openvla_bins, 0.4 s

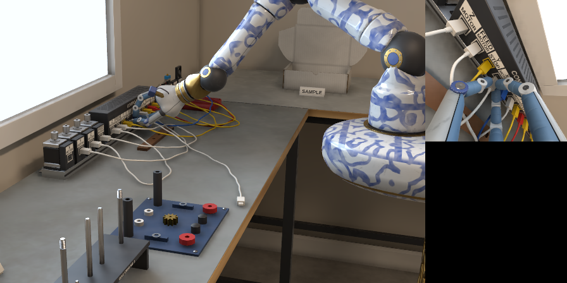R -207 -69 1739, -83 39 40, 2 -69 72, 10, tips 0 -16 146, 6 3 143, -14 8 146. Base. Camera 527, 2 -95 -31

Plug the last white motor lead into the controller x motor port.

128 128 128 128 128 128 0 128 128 128 128 128 128 128 128 128 128 128 128
